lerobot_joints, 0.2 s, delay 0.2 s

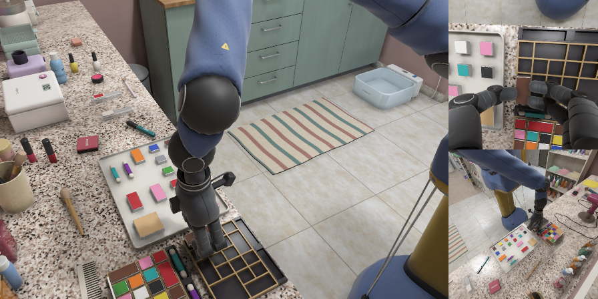R joints -45 135 28 112 -61 19 69, 678 -445 33, -6 -8 -99, 24 96 -10, 19, tips 0 -22 159, 15 19 160, -15 19 160. Torso joints 537. Base. Camera 966 -56 667, -53 -56 -64, -73 68 0
{"j1.pos": -44.9, "j2.pos": 135.4, "j3.pos": 27.9, "j4.pos": 112.1, "j5.pos": -60.8, "j6.pos": 18.6, "j7.pos": 68.6, "grip.pos": 12, "thumb_x.pos": 0.0, "thumb_y.pos": -22.1, "thumb_z.pos": 158.5, "index_x.pos": 15.2, "index_y.pos": 19.1, "index_z.pos": 159.8, "middle_x.pos": -15.2, "middle_y.pos": 19.1, "middle_z.pos": 159.8, "t1.pos": 537.4, "forward.pos": 0.0, "left.pos": 0.0, "turn_left.pos": 0.0}

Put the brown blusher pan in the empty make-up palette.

{"j1.pos": -45.9, "j2.pos": 135.6, "j3.pos": 27.8, "j4.pos": 111.7, "j5.pos": -60.6, "j6.pos": 18.8, "j7.pos": 69.0, "grip.pos": 2, "thumb_x.pos": 0.0, "thumb_y.pos": -16.1, "thumb_z.pos": 155.4, "index_x.pos": 15.2, "index_y.pos": 15.0, "index_z.pos": 157.7, "middle_x.pos": -15.2, "middle_y.pos": 15.0, "middle_z.pos": 157.7, "t1.pos": 537.4, "forward.pos": 0.0, "left.pos": 0.0, "turn_left.pos": 0.0}
